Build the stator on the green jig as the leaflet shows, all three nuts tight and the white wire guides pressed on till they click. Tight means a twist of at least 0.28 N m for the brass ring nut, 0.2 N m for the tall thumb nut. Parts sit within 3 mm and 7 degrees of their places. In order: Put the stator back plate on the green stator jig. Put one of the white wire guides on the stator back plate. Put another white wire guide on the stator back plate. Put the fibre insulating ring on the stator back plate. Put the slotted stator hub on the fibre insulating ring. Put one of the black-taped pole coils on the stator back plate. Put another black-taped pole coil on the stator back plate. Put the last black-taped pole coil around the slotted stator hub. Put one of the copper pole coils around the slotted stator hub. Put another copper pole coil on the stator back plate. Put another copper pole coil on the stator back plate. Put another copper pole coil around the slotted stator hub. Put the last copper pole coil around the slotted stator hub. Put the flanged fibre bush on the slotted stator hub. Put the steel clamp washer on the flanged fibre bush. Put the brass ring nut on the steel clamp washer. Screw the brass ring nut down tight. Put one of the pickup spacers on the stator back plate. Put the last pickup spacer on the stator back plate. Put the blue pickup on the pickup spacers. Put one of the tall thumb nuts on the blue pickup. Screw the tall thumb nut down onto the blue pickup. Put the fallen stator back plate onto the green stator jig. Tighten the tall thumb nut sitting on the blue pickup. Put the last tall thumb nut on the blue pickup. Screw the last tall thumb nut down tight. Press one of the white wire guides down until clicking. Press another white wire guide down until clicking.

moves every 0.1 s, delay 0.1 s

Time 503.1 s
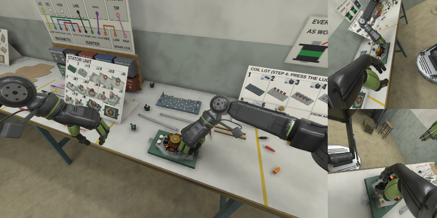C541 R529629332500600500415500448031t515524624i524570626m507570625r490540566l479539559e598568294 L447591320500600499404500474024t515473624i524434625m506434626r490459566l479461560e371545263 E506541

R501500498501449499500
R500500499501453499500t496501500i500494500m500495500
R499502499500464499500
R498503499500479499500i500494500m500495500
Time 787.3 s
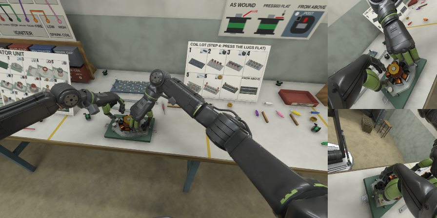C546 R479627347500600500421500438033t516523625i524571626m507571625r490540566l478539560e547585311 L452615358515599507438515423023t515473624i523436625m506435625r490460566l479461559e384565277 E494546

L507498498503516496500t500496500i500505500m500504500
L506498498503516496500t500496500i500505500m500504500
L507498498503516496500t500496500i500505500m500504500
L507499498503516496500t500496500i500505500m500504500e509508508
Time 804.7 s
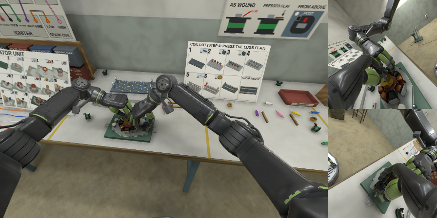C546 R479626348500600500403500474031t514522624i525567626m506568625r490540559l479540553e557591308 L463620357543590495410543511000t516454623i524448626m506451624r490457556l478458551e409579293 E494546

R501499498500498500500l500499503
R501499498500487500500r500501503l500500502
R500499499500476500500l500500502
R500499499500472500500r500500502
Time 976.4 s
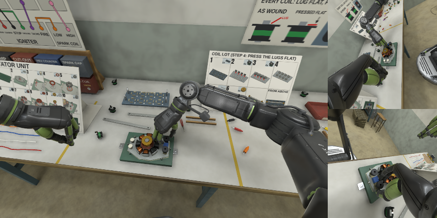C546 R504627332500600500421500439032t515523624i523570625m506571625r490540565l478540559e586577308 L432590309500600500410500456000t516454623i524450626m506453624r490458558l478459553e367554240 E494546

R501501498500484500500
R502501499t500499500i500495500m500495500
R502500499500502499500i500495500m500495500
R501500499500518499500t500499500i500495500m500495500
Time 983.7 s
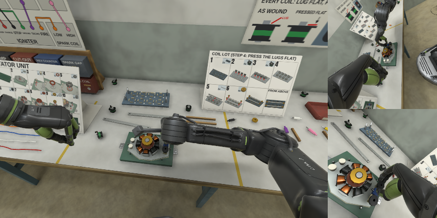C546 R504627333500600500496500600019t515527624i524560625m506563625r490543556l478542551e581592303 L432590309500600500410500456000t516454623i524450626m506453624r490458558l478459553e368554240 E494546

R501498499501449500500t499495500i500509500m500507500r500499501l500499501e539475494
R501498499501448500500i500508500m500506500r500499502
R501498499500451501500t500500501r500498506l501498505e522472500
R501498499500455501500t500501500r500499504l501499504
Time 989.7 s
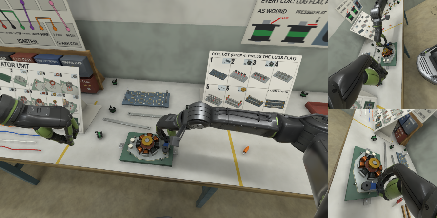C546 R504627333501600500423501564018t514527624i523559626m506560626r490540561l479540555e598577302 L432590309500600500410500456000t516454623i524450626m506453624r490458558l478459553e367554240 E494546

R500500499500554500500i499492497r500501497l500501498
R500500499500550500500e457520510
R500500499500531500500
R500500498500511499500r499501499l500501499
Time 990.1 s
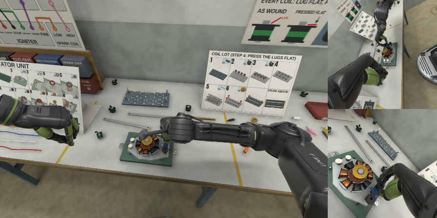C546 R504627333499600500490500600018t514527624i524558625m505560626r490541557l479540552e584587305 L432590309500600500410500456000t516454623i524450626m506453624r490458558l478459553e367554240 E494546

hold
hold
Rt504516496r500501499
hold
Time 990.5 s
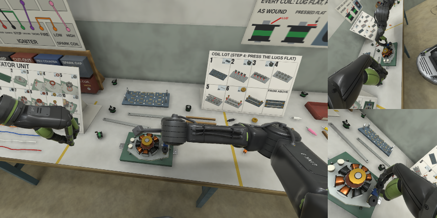C546 R504627333500600500500500600017t514527624i524559625m505560626r490542557l478541551e581588305 L432590309500600500410500456000t516454623i524450626m506453624r490458558l478459553e367554240 E494546

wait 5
Rt505515496
hold
hold
hold
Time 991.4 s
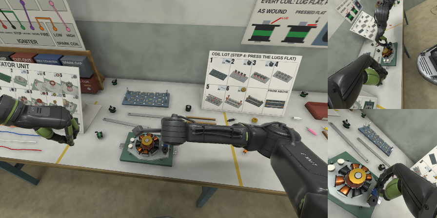C546 R504627333500600500500500600018t514527624i524559625m505560626r490542556l478541551e581588305 L432590309500600500410500456000t516454623i524450626m506453624r490458558l478459553e367554240 E494546

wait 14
Ri498491497
hold
hold
hold
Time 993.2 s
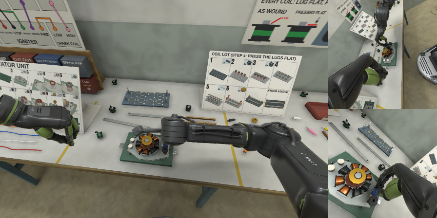C546 R504627333500600500500500600018t515527624i523559625m505560626r490542556l478541551e581588305 L432590309500600500410500456000t516454623i524450626m506453624r490458558l478459553e367554240 E494546

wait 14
Rt505516496m501493497
hold
hold
hold
hold
hold
hold
hold
hold
R499499499499498500500t502509498i499495498m500496498 L504499502500501499500
R499498499500493500500t500501500i500499500m500499500 L509499506501502498500
R499498499500476500500t500498500i500502500m500502500 L514499511501502497500
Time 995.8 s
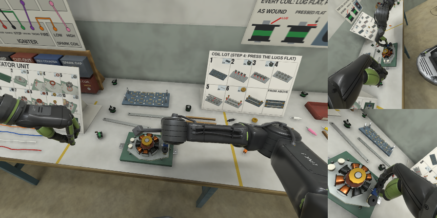C546 R504627333500600500498500600019t515526624i523559625m507560626r490542556l478541551e581588305 L433590310501600500410501456000t516454623i524450626m506453624r490458558l478459553e367554241 E494546

R499498498500457500500t500496500i500504500m500504500 L519499515501503496500
R500498498500449500500t501494500i500511500m500510500r500499502l500499502e538477492 L526500520502505494500
R502498498501448500500m500509499r500499504 L532501523503506492500
R502499499501452500500t500501500i500506500m500505499r500499503l501498505e522472498 L530502522502506493500
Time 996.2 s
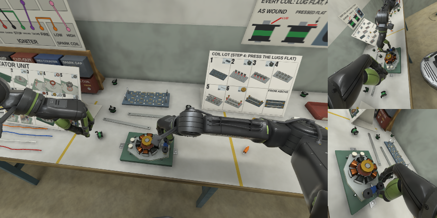C546 R503627333501600499439501579032t515521625i523567626m507568626r490542557l478541552e593581303 L443591318509600502408509462000t516454623i524450626m506453624r490458558l478459553e370556250 E494546

R502499499500457501500r500499506l501499503 L527502519502505494500
R502498500500460501500 L524503516502505494500
R501499499500461500500r500499504l500500502 L524505514503505493500
R501499499500461500500r500500502 L523506513503505493500
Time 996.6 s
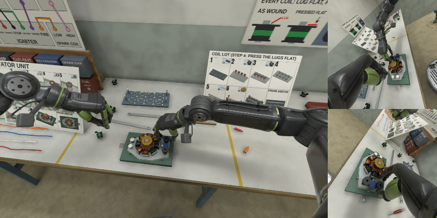C546 R504627332501600500403501526033t515523625i523571626m507571625r490540564l479539556e599572303 L454592326519598503406519470000t516454623i524450626m506453624r490458558l478459553e374561262 E494546

R501499499500459500500r500500502l500500502 L524508511502505494500
R501499499500456500500l500500502 L525510509502505493500
R501499498500463501500 L526514507502505492500e512515514
R500499498500481501500 L527519504503506492500e513517513
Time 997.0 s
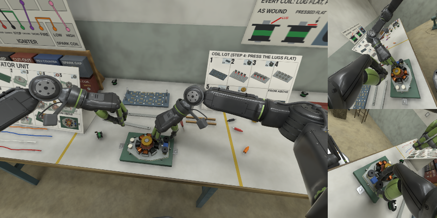C546 R504627332500600500407500464033t515523625i523571626m507571625r490540566l478539559e592572307 L466597331530595504407530479000t516454623i524450626m506453624r490458558l478459553e380567270 E494546

L528522501503507492500
L528525497502506492500
L525525495502505493500
L520522495502505494500
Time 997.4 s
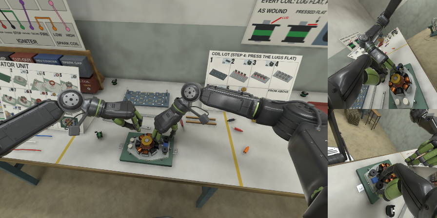C546 R504627332500600500411500455033t515523625i523571626m507571625r490540566l478539559e588572308 L478607331541591503410541488000t516454623i524450626m506453624r490458558l478459553e385576274 E494546

L515517496502504495500
L510511496501502496500
L506506497501501498500
hold
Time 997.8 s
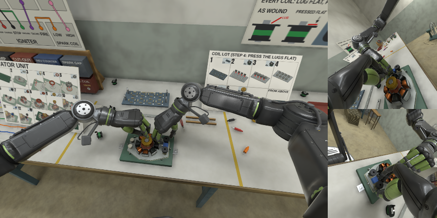C546 R504627332500600500410500455033t515523625i523571626m507571625r490540566l478539559e588572308 L484614330548588503412548494000t516454623i524450626m506453624r490458558l478459553e390584275 E494546

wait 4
L500499499
R500500499
hold
hold
L500499499
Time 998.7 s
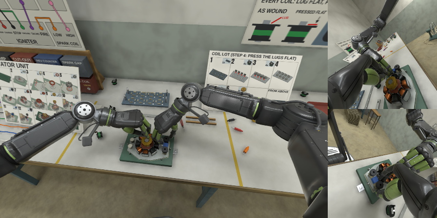C546 R504627332500600500410500456033t515523625i523571626m507571625r490540566l478539559e588572308 L484614330548588503412548494000t516454623i524450626m506453624r490458558l478459553e390585275 E494546

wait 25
L500504497500501500500
L499509495
L500510496
L500508498
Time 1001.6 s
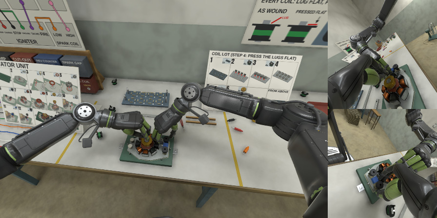C546 R504627332500600500410500456033t515523625i523571626m507571625r490540566l478539559e588572308 L484617329548588503412548495000t516454623i524450626m506453624r490458558l478459553e390586274 E494546

L500507499
L500506500e501500501
L501504499
L500503499
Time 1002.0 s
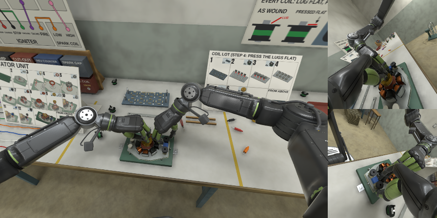C546 R504627332500600500410500456033t515523625i523571626m507571625r490540566l478539559e588572309 L484620329548588503412548495000t516454623i524450626m506453624r490458558l478459553e390587274 E494546

hold
hold
R501499499500498500500
R501499499500497500500
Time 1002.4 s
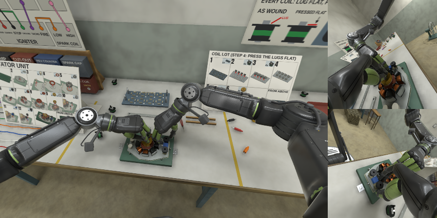C546 R504627332500600500410500456033t515523625i523571626m507571625r490540566l478539559e588572309 L484621329548588503412548495000t516453622i524449626m506452624r490458558l478459553e390587274 E494546

R501500499500501500500
R501501499500505500500
hold
R500499499
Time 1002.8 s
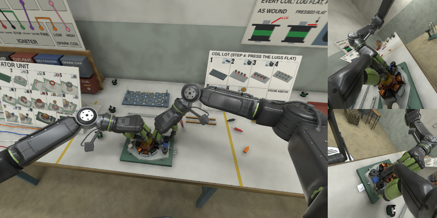C546 R504628332500600500410500457033t515523625i523571626m507571625r490540566l478539559e589573308 L484621329548588503412548495000t516453622i524449626m506452624r490458558l478459553e390587274 E494546

hold
Rt500505500i500494500m499495500
R500499499501501500500
Rt500505500i500494500m500495500
R501499499500500500500t499500500i500494500m500495500
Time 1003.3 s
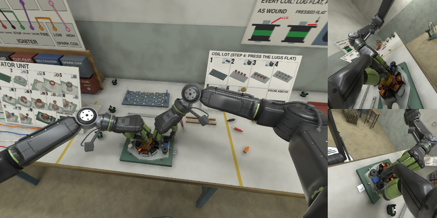C546 R504628332500600500409500458026t515526625i523566626m506567625r490540566l478539559e589573308 L484621329548588503412548495000t516453622i524449626m506452624r490458558l478459553e390587274 E494546

Ri500496500
Ri500499499m500495500
Rm500495500
Rt500505499i500495499m500499500
Rt501511497i499492498m500497498r500500498l501500499
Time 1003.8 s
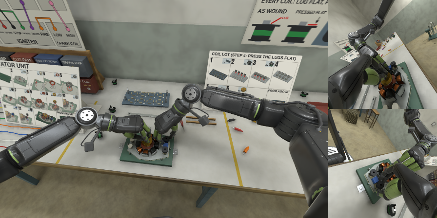C546 R504628332500600500409500458022t515526625i524564626m506562626r490540566l478539559e589573308 L484621329548588503412548495000t516453622i524449626m506452624r490458558l478459553e391587274 E494546

Rt501517495i499489497m500494496r500500497l501500497
R501499500500510500500t501519495i498487496m500492496r500500497
R501499500500528500500t501518495r500500497l501500497
R500499499500540500500i499489497r500500497e522492490
R500499499500541501500i499491497r500500497l500501498e518500489
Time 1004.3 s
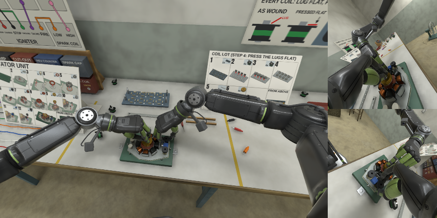C546 R504628332501600500401501485019t515528624i523561625m507562625r490540562l479539555e593572306 L484621329548588503412548495000t516453622i524449626m506452624r490458558l478459553e391587274 E494546

R500499500500540501500i499493498r500500497l500500498e511517487
R500498500500532501500e505523488
R499498501500517501500t504517495m499491496r500501497l500501498
R499499500500514500500e497514496
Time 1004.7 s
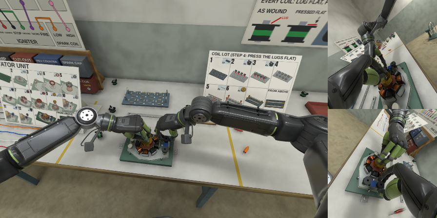C546 R504628332500600500407500536018t513528624i524560625m507562625r490540559l479540553e599577301 L483621329548588503412548495000t516453622i524449626m506452624r490458558l478459553e390587274 E494546

R499499500500529499500t504512497i499495498m499494497e491533490
R500499500500537500500t504514496i499494498m499493497r499501499l500501499e486539488
R500498500500524501500t504516496i498493498
Rt504517495m500492497r500501499
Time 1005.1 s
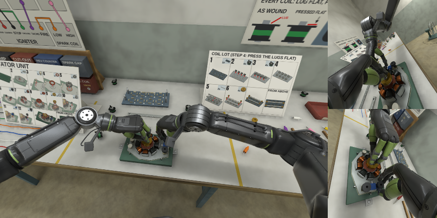C546 R503628333500600500428500570018t514528624i524561625m506561624r490541557l478541551e596588297 L483621330548588503412548495000t516453622i524449626m506452624r490458558l478459553e390587274 E494546

R500499500501501500500r500502499
Rt503512497i499495498m500495498
Rt502514497i499494498
Rt502513497
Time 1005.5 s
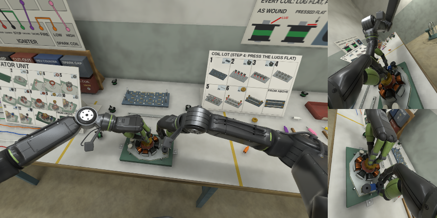C546 R503628333500600500430499572019t515527624i523561625m506561624r490543556l478542551e595590297 L483621330548588503412548495000t516453622i524449626m506452624r490458558l478459553e390587274 E494546

Ri499494498
hold
R500499499500507500500
R500499499499524500500
R500499500499531500500
R500499500500519500500t503514496m500494498
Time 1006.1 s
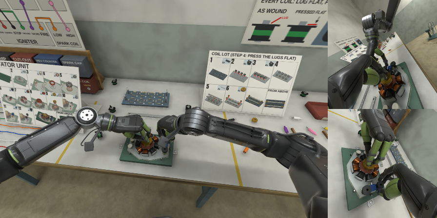C546 R503628333500600500442500582018t515527624i524561625m506561624r490543556l478542551e592592297 L483621330548588503412548495000t516453622i524449626m506452624r490458558l478459553e390587274 E494546

Rt505516496i499493498m500493498
Rt507518495i499493498m500492497
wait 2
Rt507518495
hold
R500499500500503500500
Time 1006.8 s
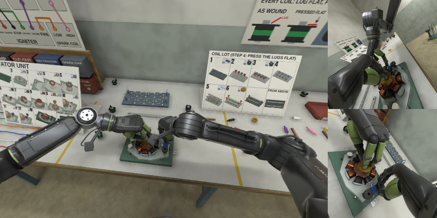C546 R504628333500600500457500590018t513527624i524560625m507561625r490543556l478542551e589594298 L483621330548588503412548495000t516453622i524449626m506452624r490458558l478459553e390587274 E494546

R500499500500517500500
R500500500500532500500t508518495
R499499500500525500500t511519495
R499499499500511500500
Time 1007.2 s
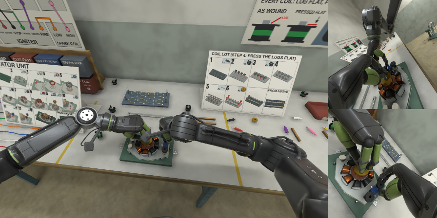C546 R504628333500600500479500598018t509528624i524560625m507561625r490543556l478542551e583597298 L483621330548588503412548495000t516453622i524449626m506452624r490458558l478459553e390587274 E494546

Rt517519495m499492497
L501502498
hold
hold
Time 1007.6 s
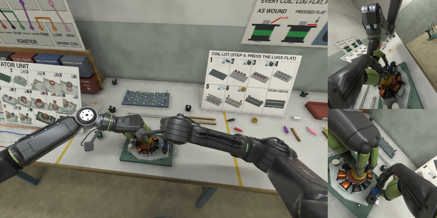C546 R504628333501600500488500599017t507528624i524559625m507561625r490543556l478542551e580599298 L483621330548588503412548495000t516453622i524449626m506452624r490458558l478459553e390587274 E494546

Ri498493498
hold
hold
hold
Ri498492497m499492496
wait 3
R499498499500495501500t509509499i499496499m500496499
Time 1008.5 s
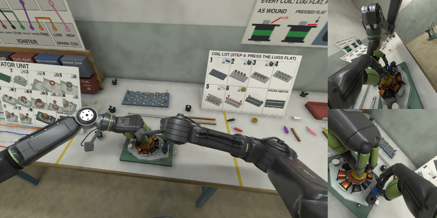C546 R504628333501600500488500599017t507528624i524559625m506560624r490543556l478542551e580598298 L483621330548588503412548495000t516453622i524449626m506452624r490458558l478459553e390587274 E494546

R499497499500490501500t499500500i500499500m501500500
R499497499500488501500t500498500i500502500m500502500
R500497499501488500500t499496500i500504500m500504500
R501498499501493500500t501494500i500510500m500508500r500499502l500499501
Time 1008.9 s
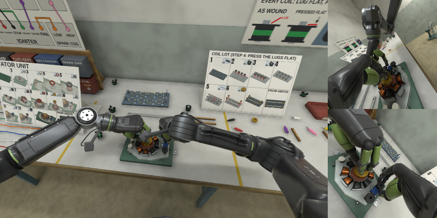C546 R503627333500600500473500596021t508525624i524560625m506562625r490543556l478542551e584597298 L484621329548588503412548495000t516453622i524449626m506452624r490458558l478459553e390587274 E494546

R501499499t505496500r500497503l500499503
Rt506500500r500499505l500499503
Rt505502500r500499503l501499506
Rr500500502
